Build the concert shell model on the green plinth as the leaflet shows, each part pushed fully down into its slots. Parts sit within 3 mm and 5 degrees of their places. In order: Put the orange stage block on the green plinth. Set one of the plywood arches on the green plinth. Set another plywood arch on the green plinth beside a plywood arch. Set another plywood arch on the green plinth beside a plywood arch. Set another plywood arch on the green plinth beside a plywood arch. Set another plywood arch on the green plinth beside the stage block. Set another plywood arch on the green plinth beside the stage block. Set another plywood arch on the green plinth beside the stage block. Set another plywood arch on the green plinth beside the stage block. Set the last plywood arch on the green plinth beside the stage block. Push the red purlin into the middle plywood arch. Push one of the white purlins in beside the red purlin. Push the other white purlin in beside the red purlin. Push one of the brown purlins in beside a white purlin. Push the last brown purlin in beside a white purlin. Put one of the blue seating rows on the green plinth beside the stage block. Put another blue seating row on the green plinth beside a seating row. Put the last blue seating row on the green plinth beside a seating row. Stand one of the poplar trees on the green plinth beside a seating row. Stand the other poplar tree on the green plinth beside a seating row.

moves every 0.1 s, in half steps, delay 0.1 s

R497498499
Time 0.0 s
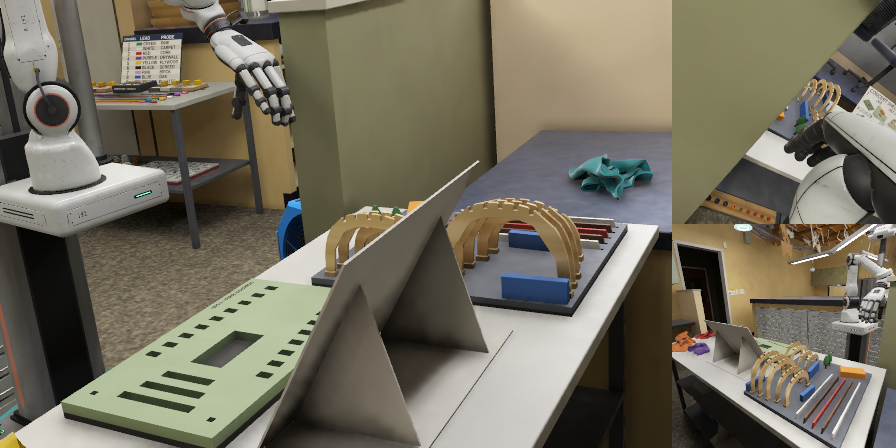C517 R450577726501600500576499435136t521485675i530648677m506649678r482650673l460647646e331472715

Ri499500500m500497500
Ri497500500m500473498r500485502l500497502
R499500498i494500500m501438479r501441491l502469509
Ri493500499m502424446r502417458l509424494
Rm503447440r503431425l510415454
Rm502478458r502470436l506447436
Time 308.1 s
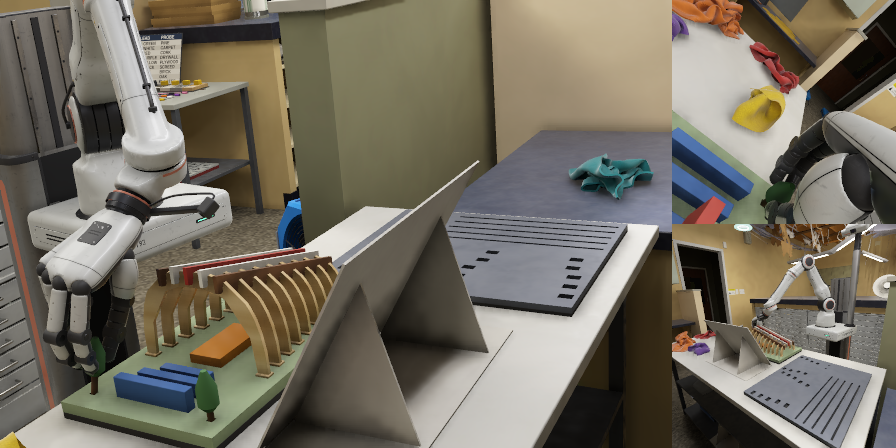C517 R404617516484599494451487414019t522546677i533586678m509586678r485561579l469559572e398483617

R485502498505500482500
R489504497505498484500
R491506499504498486500
R492506500503500489500
R494508502
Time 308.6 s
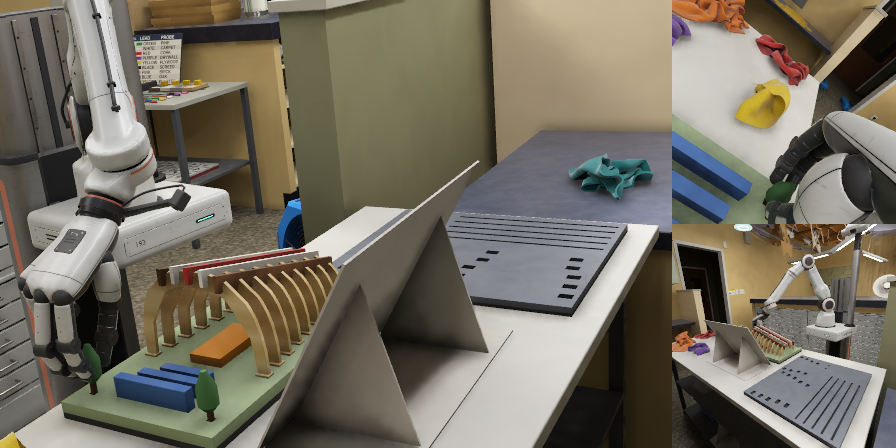C517 R402619515498600498450497413019t522546677i533586678m509586678r485561579l469559572e394482618

R498508501
R501504502
Rt499514496i500495498m499491496
hold
hold
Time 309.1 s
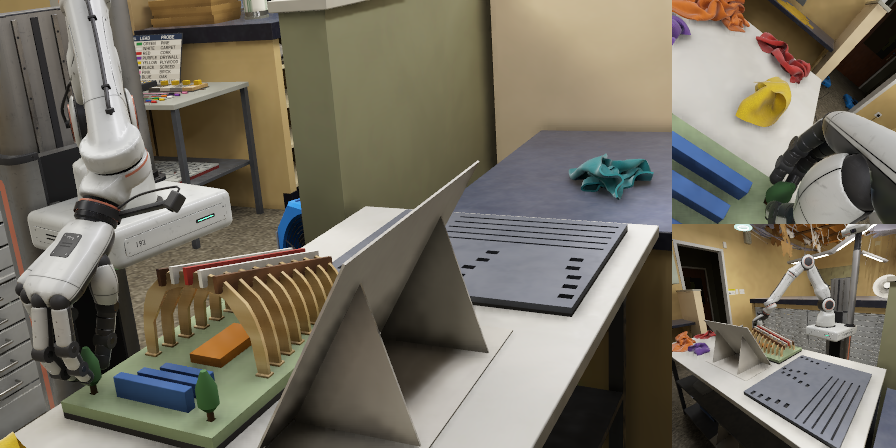C517 R402620515499600498450498413019t521546677i534586677m508586678r485561579l469559572e394483617

Rt500510497i499497499m500494498
Rt500503499i500499500m500498499
Rt500499500i500501500m500501500
Rt500499500i500502500m500501500
Rt500498500i500503500m500502500
Rt500498500i500503500m500502500
Rt500494500i500506500m500507500r500499502l500499502
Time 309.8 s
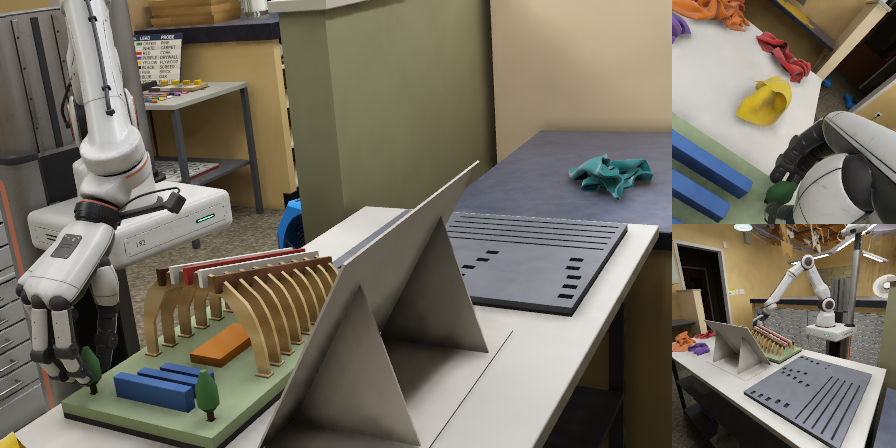C517 R402620516499600498450498413025t521543677i534589677m508589678r485561579l469559572e394483617

Rt500495500r500498506l501498505
Ri500503501m501504500r500498505l502496506
Ri500501501r500498509l501498507
hold
Rr500499507l500500504
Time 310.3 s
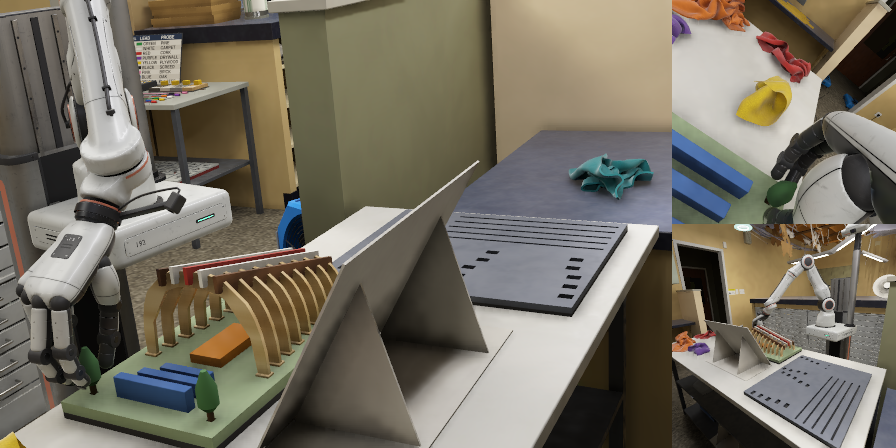C517 R402620516499600498450498413035t521538677i534594678m509595678r486558590l469556581e394483617

R500496500r500500503
R500484500r500500502l501500502
R501472502r500500501l501500502
R499460503
R499456503
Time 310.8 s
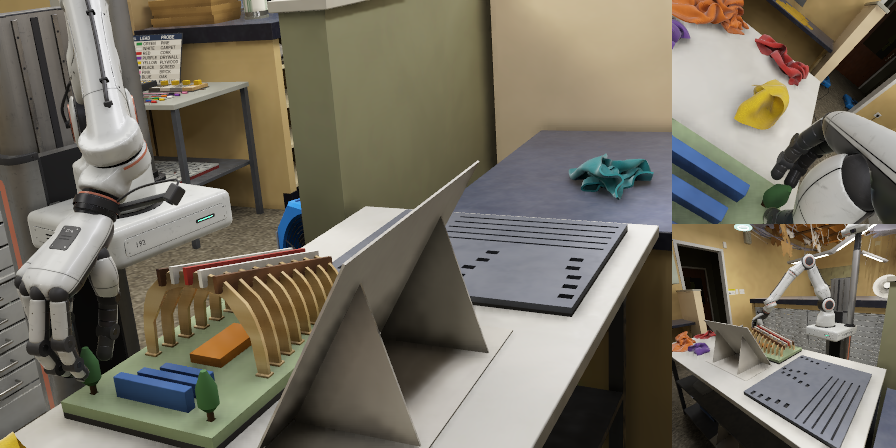C517 R402615515499600498450497413035t521538677i534594678m509595678r486557594l470556584e393481620

R498458501
R500468500
R501482502
hold
hold
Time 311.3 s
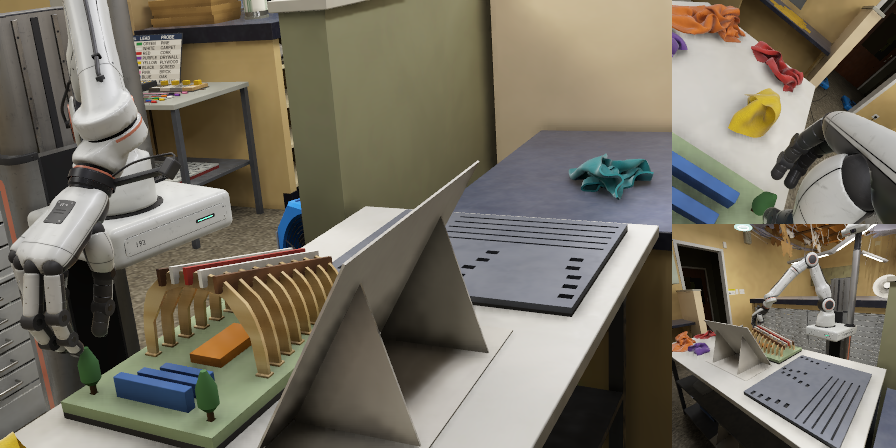C517 R402608516499600498450497413035t521538677i534594678m509595678r486557594l470556584e391479625

R498498501i500501500
R499482503t500494500i500506500m500506500
R497464511t500489500i500512500m500512500
R493446530t501484500i500516500m500516500
R488432550t501483500i500516500m500516500
R485428566
